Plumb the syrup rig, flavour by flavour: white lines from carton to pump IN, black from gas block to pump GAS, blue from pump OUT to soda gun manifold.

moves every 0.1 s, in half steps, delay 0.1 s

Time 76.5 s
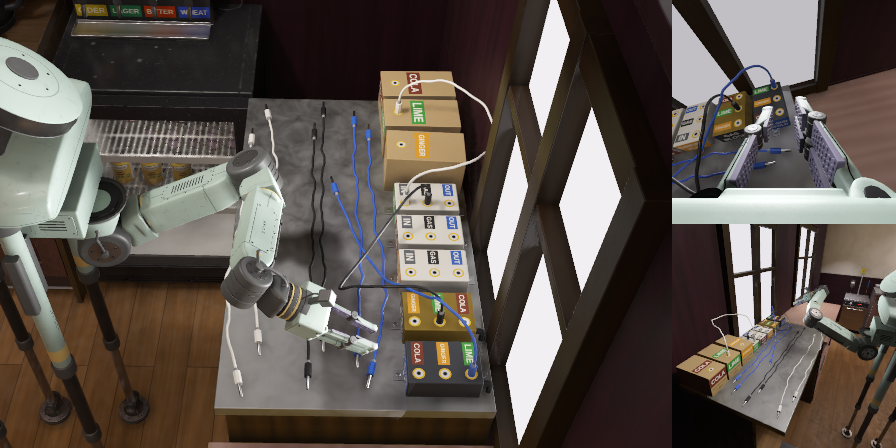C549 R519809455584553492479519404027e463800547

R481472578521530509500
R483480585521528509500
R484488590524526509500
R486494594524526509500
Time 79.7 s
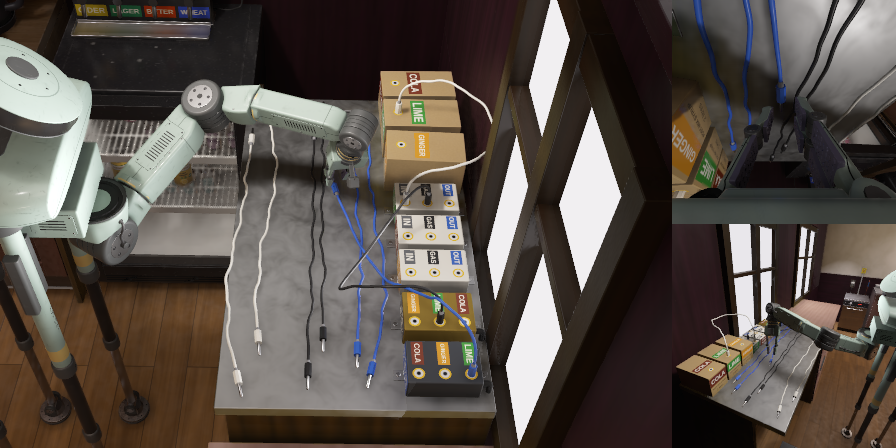C549 R507844592483591538403492476027e432800598

R500522500500500494500
R500534500501498493500
R501542499503498491500
R501540499503500491500
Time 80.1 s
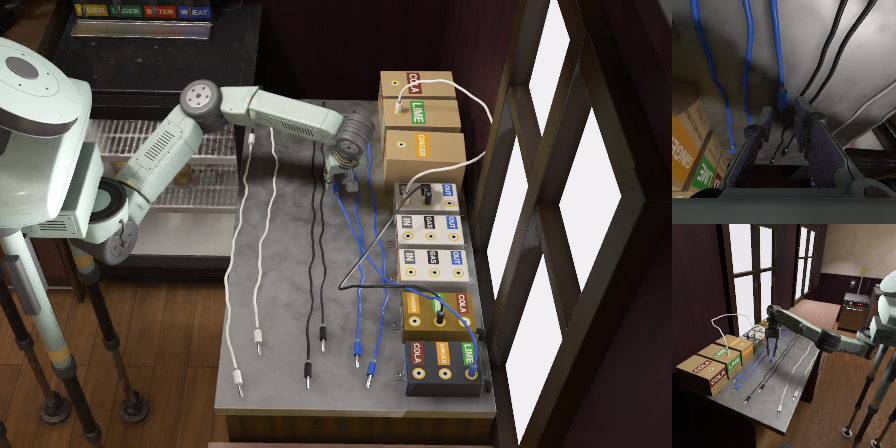C549 R507848592486591538403496475027e431801600

R500532500
R500520500500500497500
R500510500
hold
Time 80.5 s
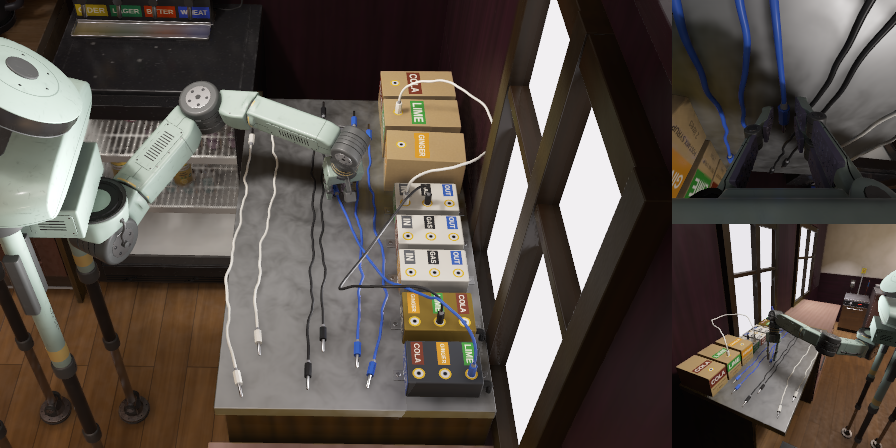C549 R507855592490591540403500475027e430804602

hold
R500504500500500500473
hold
hold
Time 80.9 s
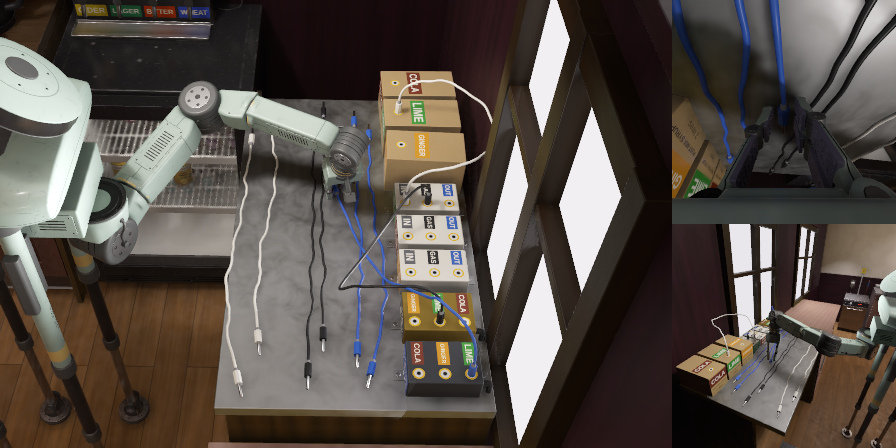C549 R507855592490591540403500475025e430804603

hold
hold
hold
hold
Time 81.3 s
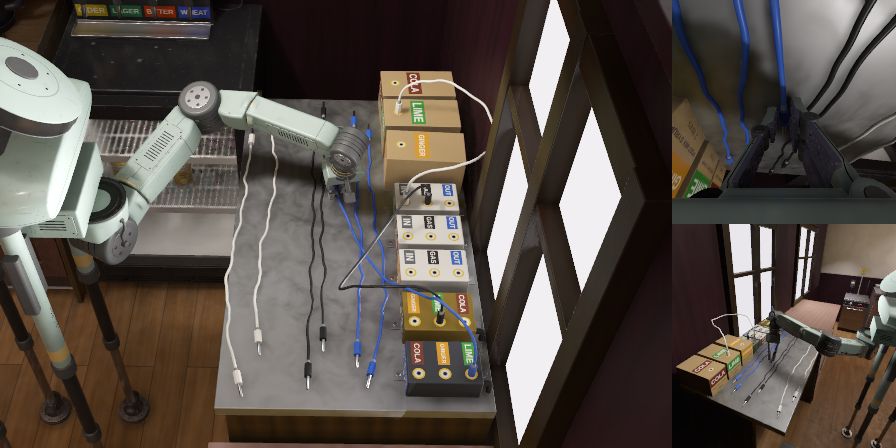C549 R507855592490591540403500475015e430804603

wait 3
R501496501
R504488501497498497500
R504472501494496492500
R506458503491494486500
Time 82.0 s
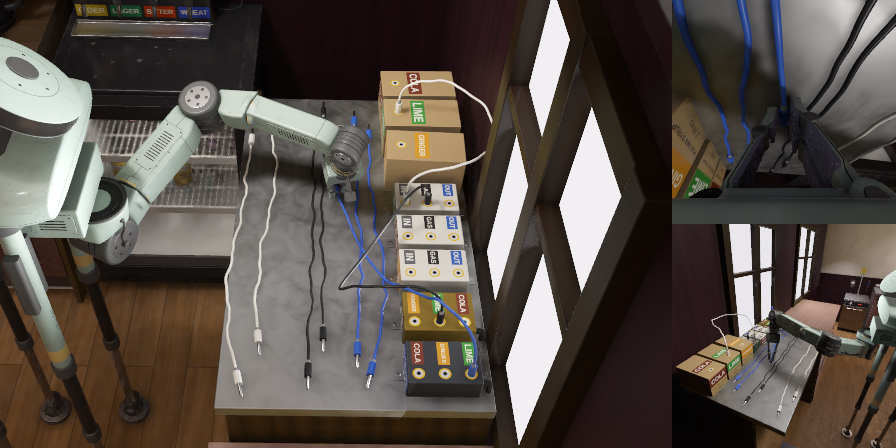C549 R507854592491592539403501475015e429804603

R509448505487492479500
R512442508484490474500
R513440512484488471500
R514440511481488471500
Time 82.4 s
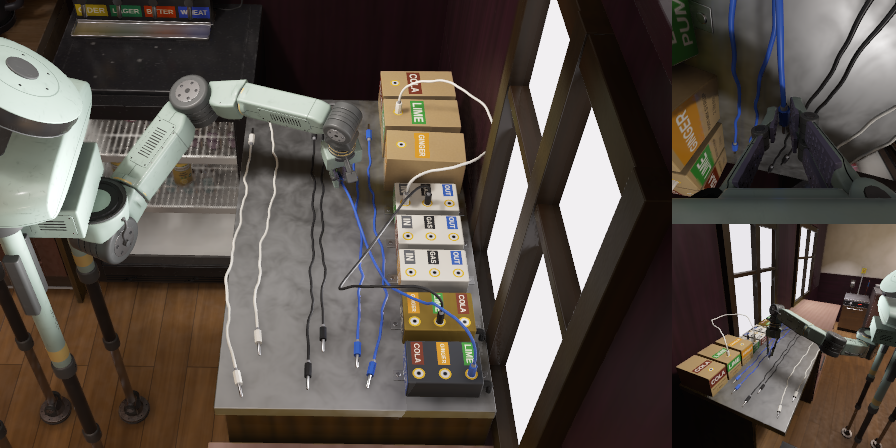C549 R509844593503595530406513468015e424801605

R516440512481486471500
R517440514481486471500
R517438514479486472500
R519438512481484474500
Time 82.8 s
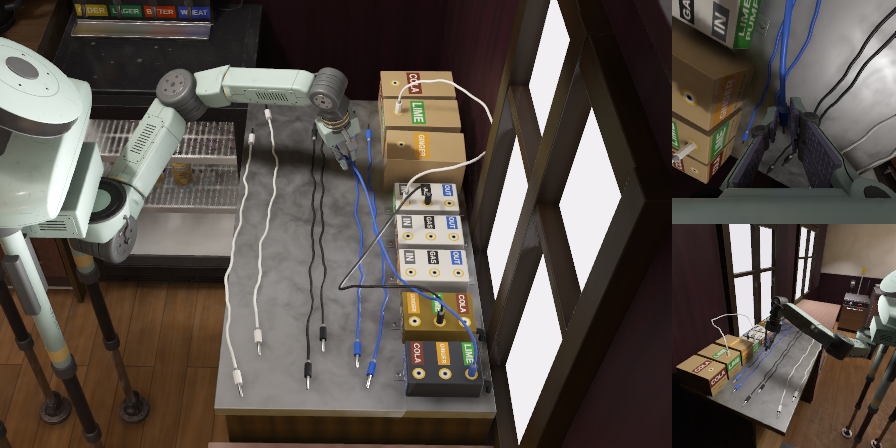C549 R512830596521596518414527456015e417800608

R522434512481482474500
R523434511479484475500
R524434509479482475500
R528432505479480475500
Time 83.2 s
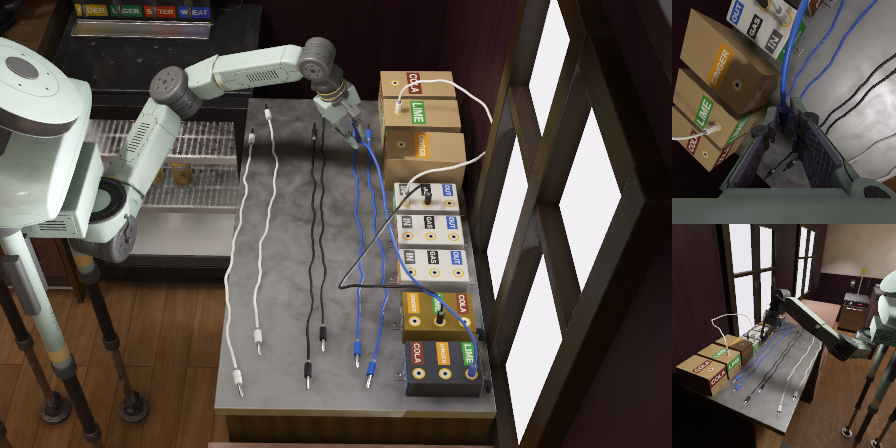C549 R517816598538592507427535442015e414799609

R531430499479480475500
R534432496478480477500
R535432492480480478500
R538430486480478478500e517490485
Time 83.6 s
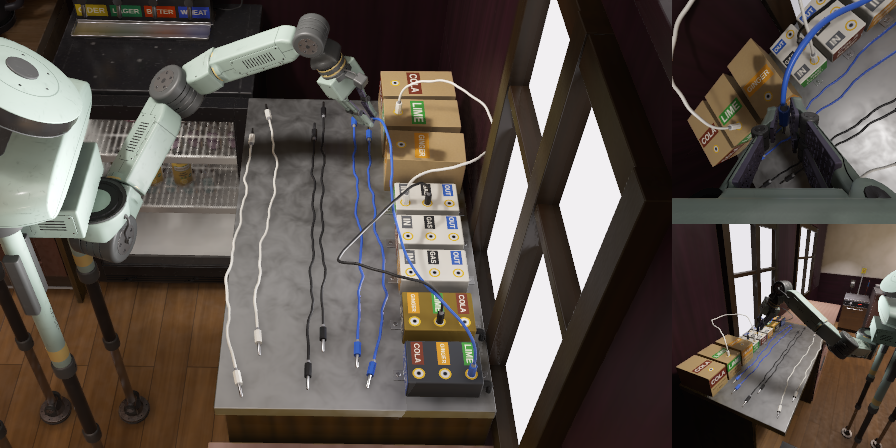C549 R524801599553584499443535426015e415797608

R538430481480476478500e528500485
R540432475481476479500e533500482
R543434469482474481500e530488476
R540436463482474481500e536490473
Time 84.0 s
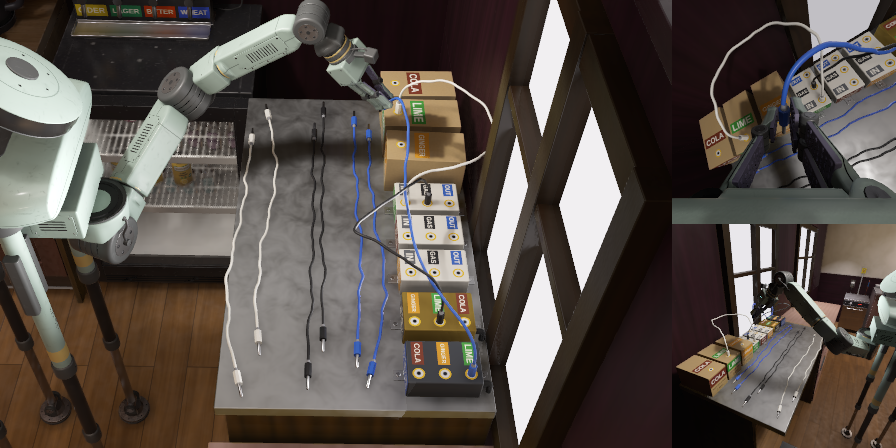C549 R532786594566575497463530412015e421796604

R538436456482474481500e539494471
R538446451483472484500e539496468
R529460440484472485500e537500472
R519476430485470483500e531510482
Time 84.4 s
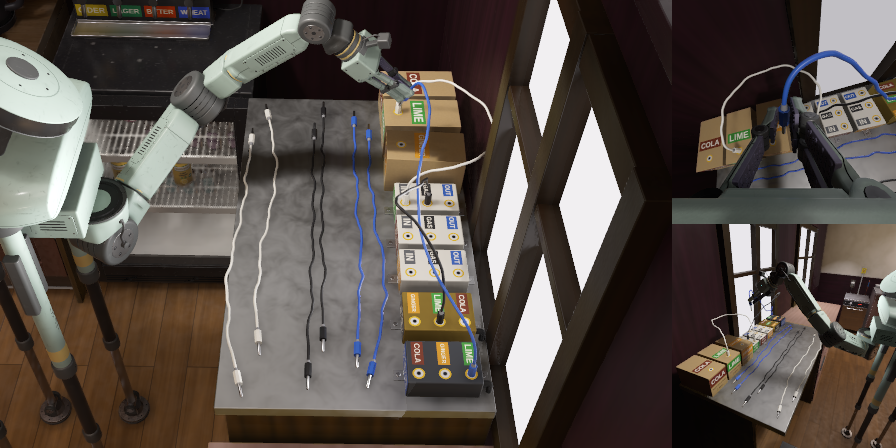C549 R541772585575566502485521403015e429793597

R505502428487468485500e514516497
R491526428487468485500e502514507
R478546436488468486500e495516514
R471560440488468489500
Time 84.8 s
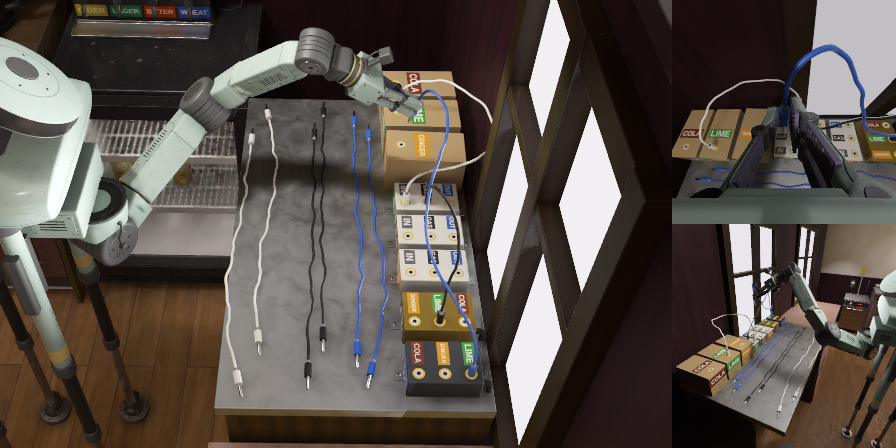C549 R542772570581557515510511401015e433796595

R469570446490466490500
R470576447494464492500
R475574451497466492500
R477576451498464490500
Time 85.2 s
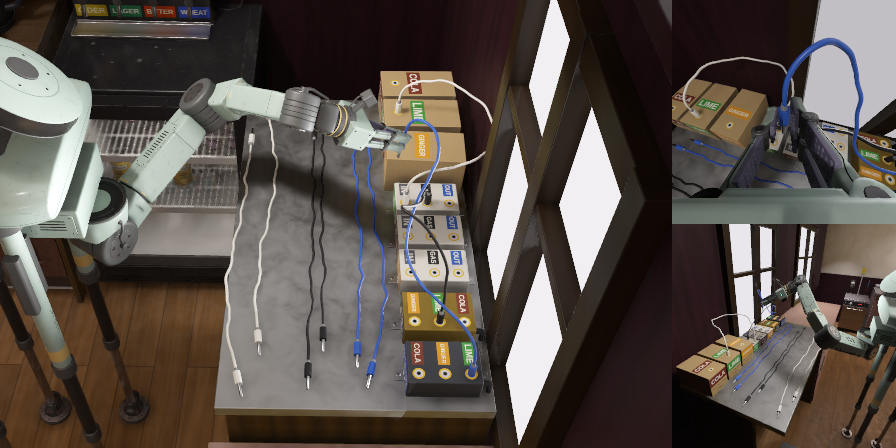C549 R536786558580551532535504407015e433798597

R484578452500464492500
R492578454503464491500
R499578458504468493500
R505580460505472494500e549506445
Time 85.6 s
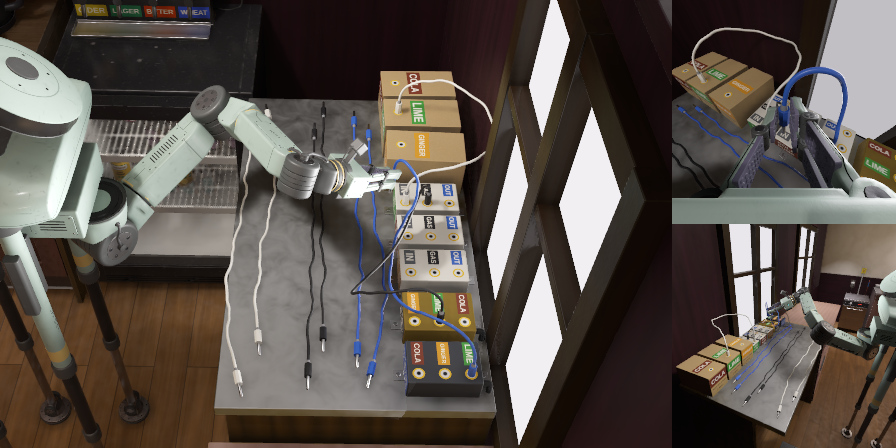C549 R532803547572545553559500419015e441797589

R513584466504480496500e547516451
R522582474503488497500
R534570493500494500500
R544558511
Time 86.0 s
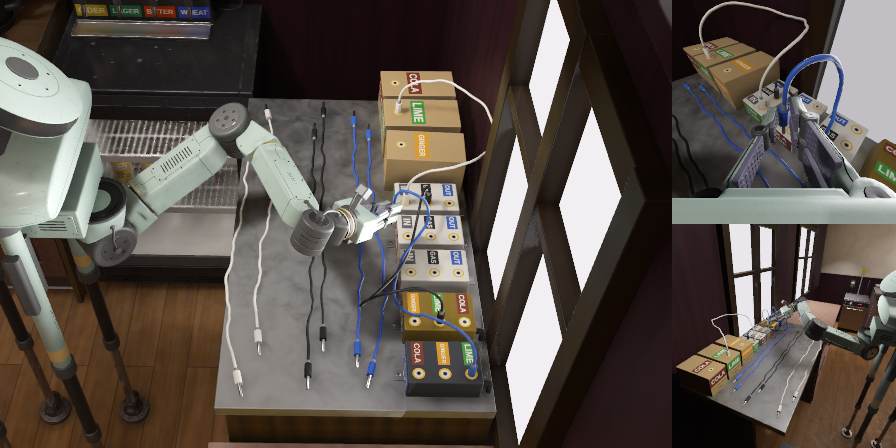C549 R535821540564540565571501430015e451801579

R555536535
R562518553
R566508565
R567504569
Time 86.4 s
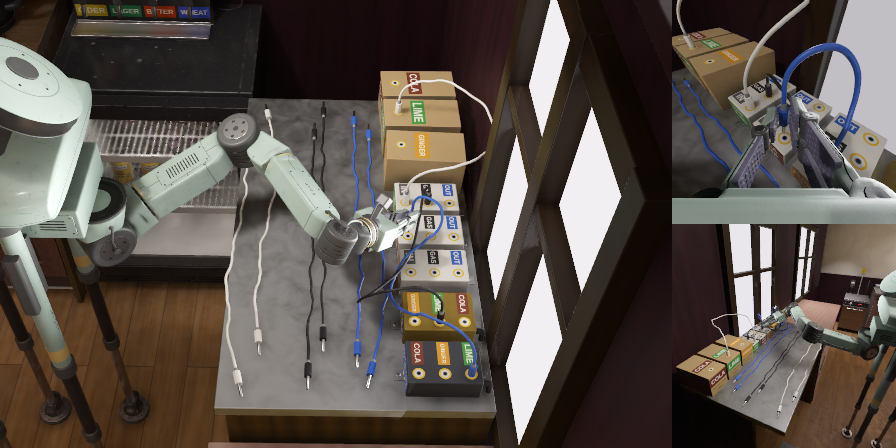C549 R547830547563541566572501431015e454807578

R567502572
R569502573
R563500568
R556500561
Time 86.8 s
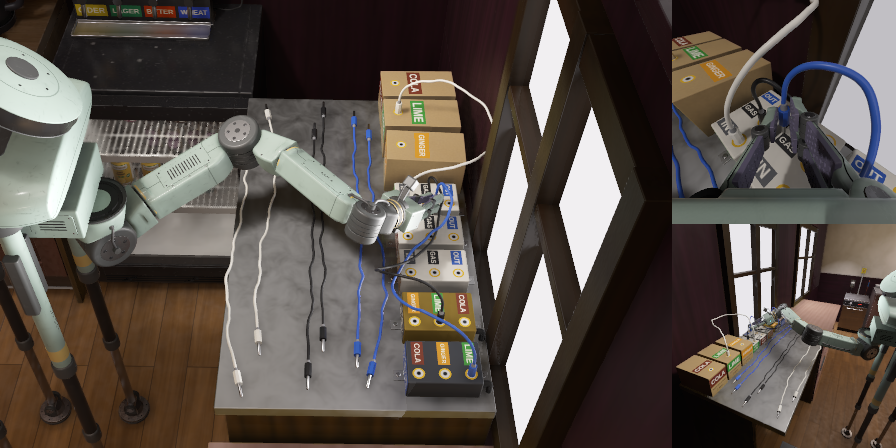C549 R561831561563541566572501431015e454810580

R539500543
R522500526
R510498512
hold
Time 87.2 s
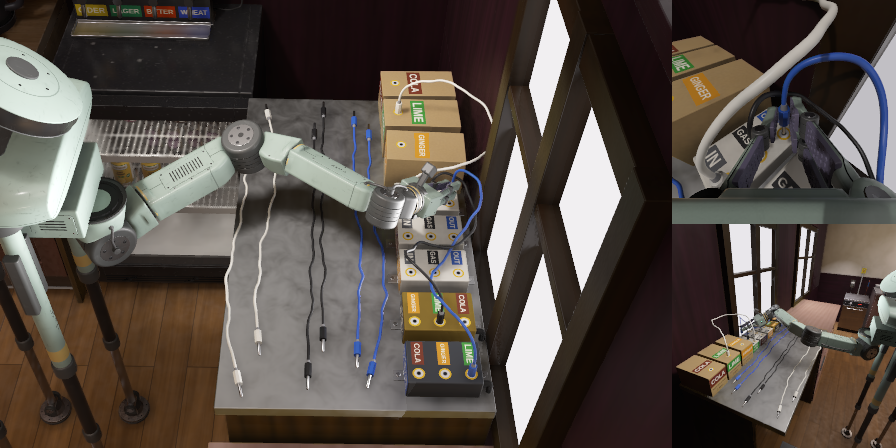C549 R570831571563541566572501430015e455812579

hold
hold
hold
hold
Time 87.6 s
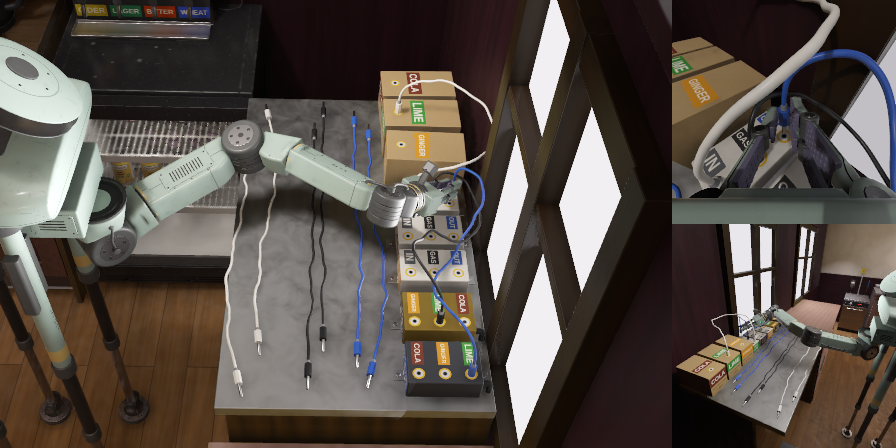C549 R571831571564541566572501430015e455812579

R499504499500500497500
R497510497501500496500
R499518499
R500522500
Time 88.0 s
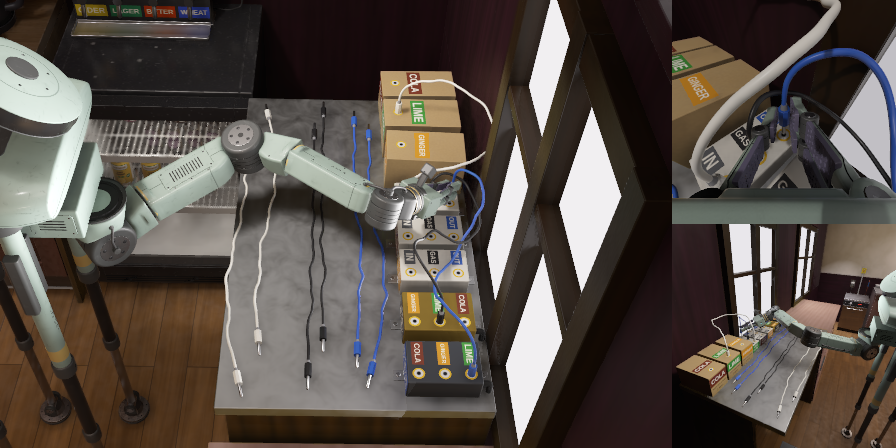C549 R570832571564539566571500430015e455812580

R500528500
R501534501497500500500
R501538501496500502500
R503542503496502504500
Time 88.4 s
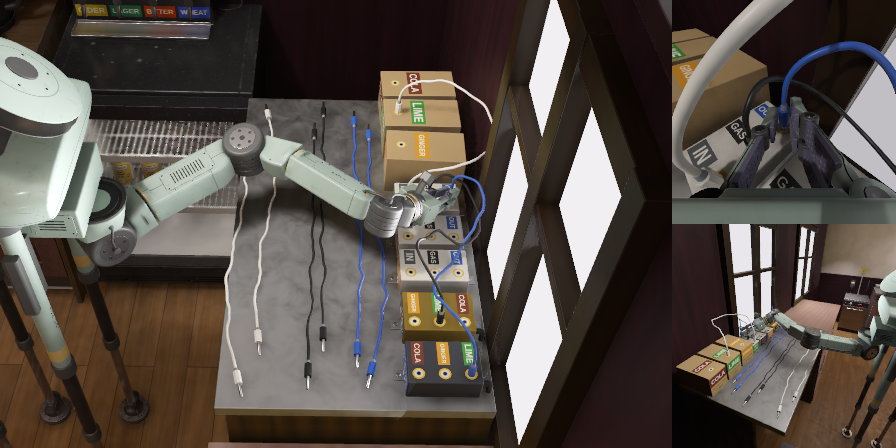C549 R570838571565539566572499430015e455815580

R503548503493500507500
R503542503
R503532503
R503526503497500506500
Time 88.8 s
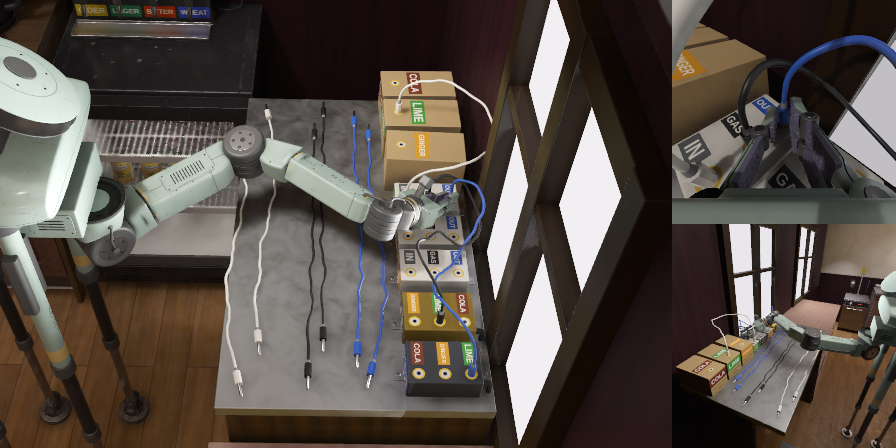C549 R570841571565540565572498430015e456818581

R503516503500500506500
R501508501502500504500
R501506501
hold
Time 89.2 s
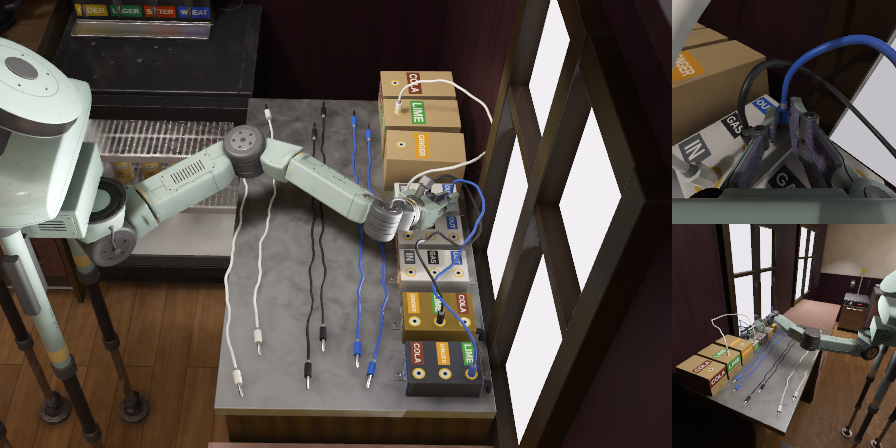C549 R570841571565540565572499430015e456817581

hold
R501504501500500500510
R500502500500500500509
R496500496
R488498486
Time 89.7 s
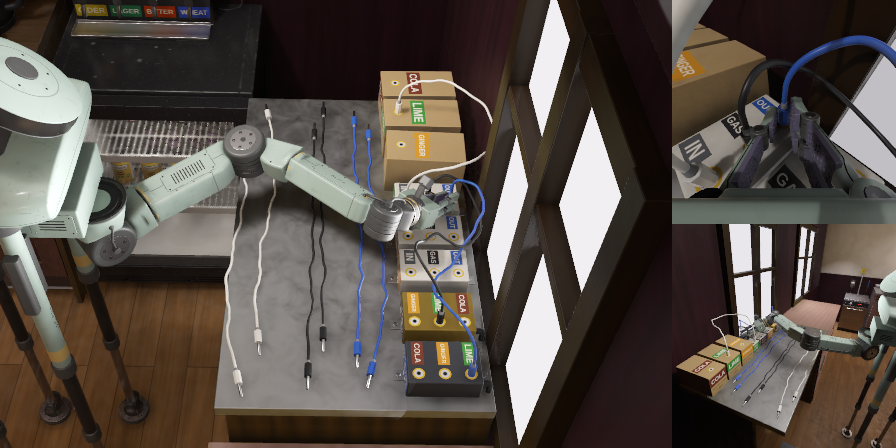C549 R570841571565540565572499430019e455817581

R475496471
R459492456
R443492444
R434494433
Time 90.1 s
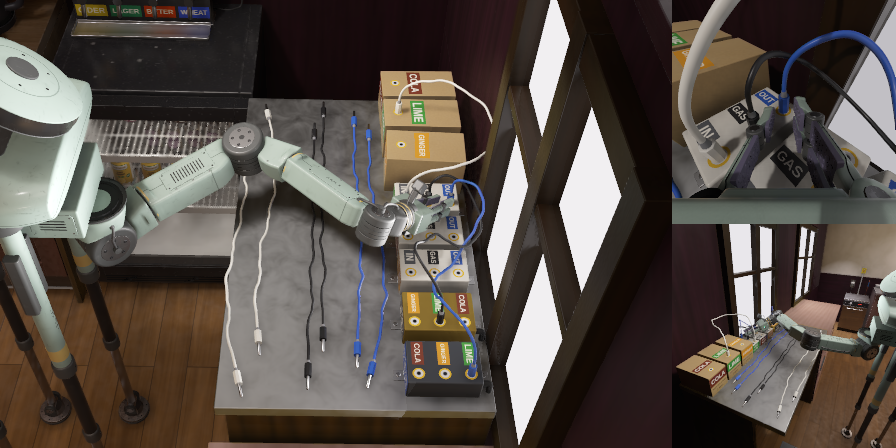C549 R565840565565540565571499430024e455816582

R426494424
R423494422e501476487
R423492427e498456479
R425492440497496503500e498458479
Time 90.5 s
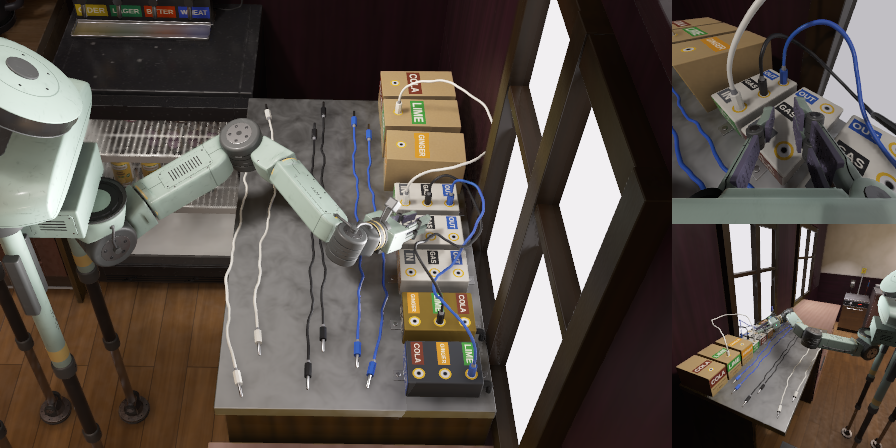C549 R549839549565539565571499430024e454812581

R423492463490490507500
R428492492485484510503
R431490526481480512500e478480520
R433490547478476515500e463470534
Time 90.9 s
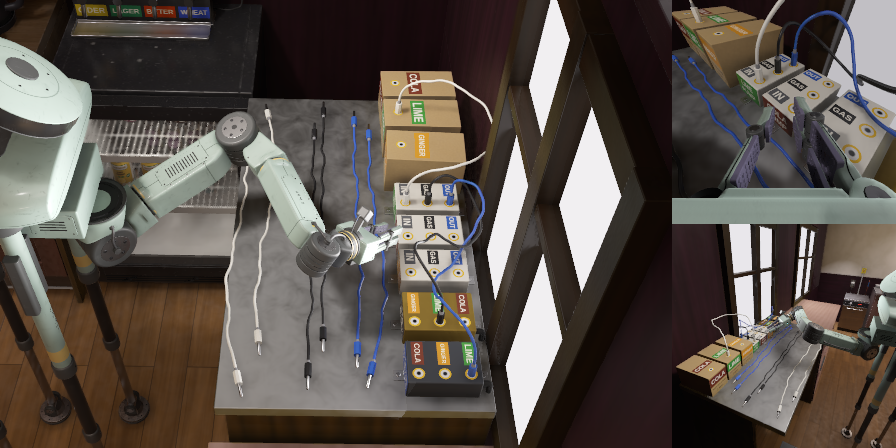C549 R533837541560546566575497434024e453806580

R432492560476474516500e457478542
R430496569474472516500e448474547
R430498571475474515500e442478550
R427496574478474515500e435478551
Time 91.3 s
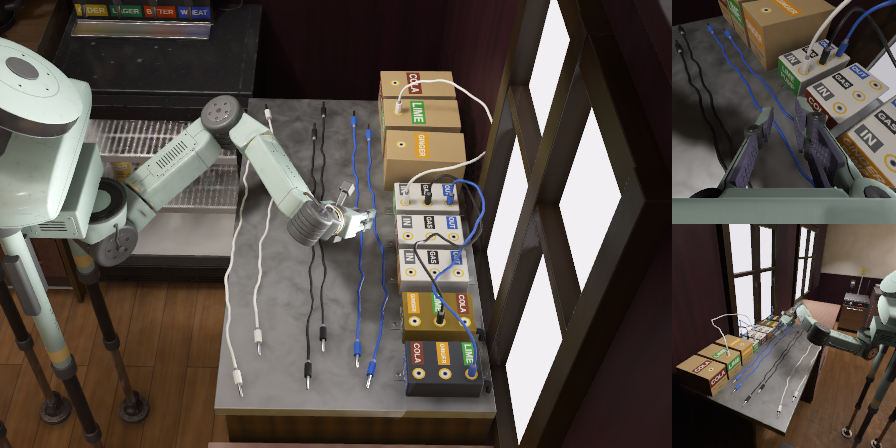C549 R518836553542563566586495449027e443801589

R426498579479474513500e428476550
R425500580479474511500e427488552
R425500580480474509500e424500552
R426502581483476509500e412486544
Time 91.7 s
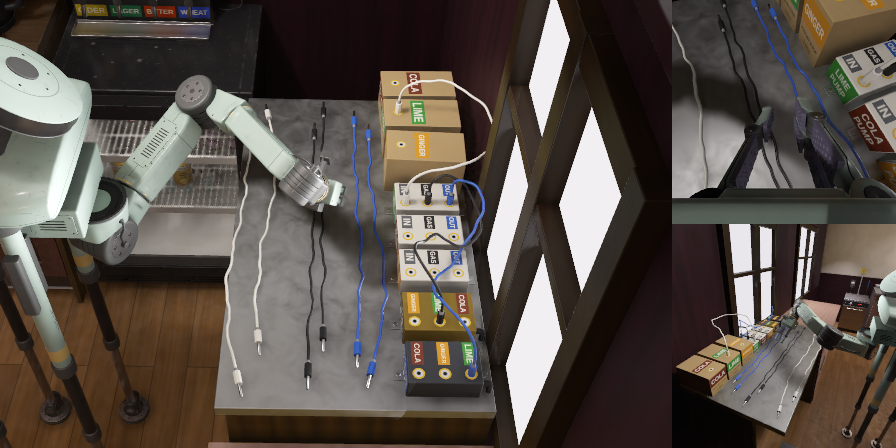C549 R500835572523577560595496468027e424797603

R426504581485478508500e408486539
R425502583487480505500
R429504581489482503500
R430504583490484502500
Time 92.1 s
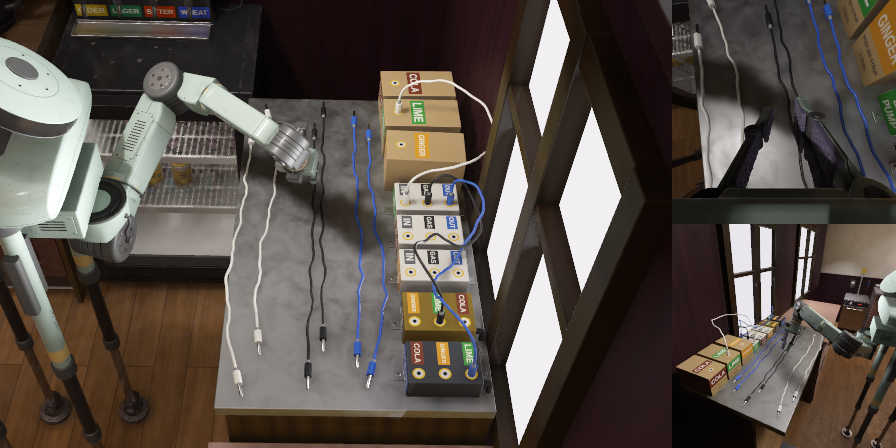C549 R486836587512583554598498482027e409796610

R433506580493486499500e405512525
R433508580494486497500e399506517
R434510581494488495500e397506510
R435512584496490493500
